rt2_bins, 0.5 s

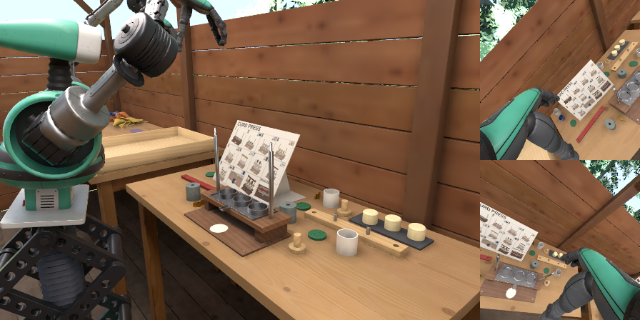R 426 -70 594, 0 0 -100, 100 0 0, 96, tips 15 -12 123, 21 106 124, 4 106 125, -13 107 122, -28 104 102. L 381 310 585, 0 0 -100, -100 0 0, 96, tips 15 12 123, 21 -106 124, 4 -106 125, -13 -107 122, -28 -104 102. Base. Camera 175 -1067 553, 32 90 -28, 94 -35 -3

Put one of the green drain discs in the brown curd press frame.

0 128 128 128 128 128 128 0 128 128 128 128 128 128 128 128 128 128 128 128 128 128 128 128 128 128 128 128 128 0 128 128 128 128 128 128 128 128 128 128 128 128 128 128 128 174 210 131
